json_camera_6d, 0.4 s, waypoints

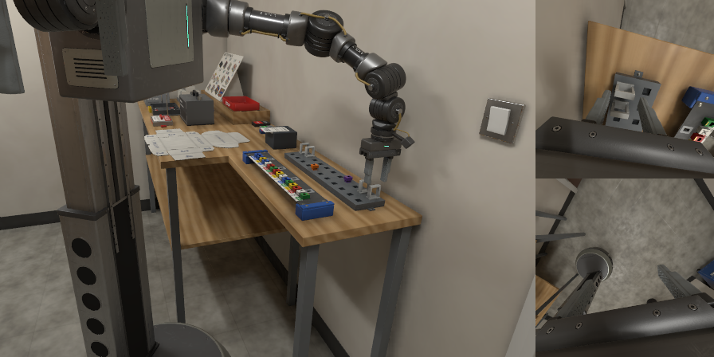R -160 -90 298, -3 93 37, -24 35 -91, 110. L 321 -1 1095, -4 93 37, -93 10 -35, 48. Base. Camera 479, 3 -93 -37
{"right": {"position": [-0.160, -0.090, 0.298], "rotation": [0.971, 0.119, -0.208, -0.237, 0.353, -0.905], "gripper": 0.110}, "left": {"position": [0.321, -0.001, 1.095], "rotation": [0.367, 0.357, -0.859, -0.930, 0.104, -0.354], "gripper": 0.048}, "base": [0.000, 0.000, 0.000]}

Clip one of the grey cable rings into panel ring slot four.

{"right": {"position": [-0.161, -0.090, 0.298], "rotation": [0.971, 0.118, -0.208, -0.237, 0.353, -0.905], "gripper": 0.110}, "left": {"position": [0.320, 0.028, 1.106], "rotation": [0.367, 0.358, -0.859, -0.930, 0.110, -0.351], "gripper": 0.048}, "base": [0.000, 0.000, 0.000]}
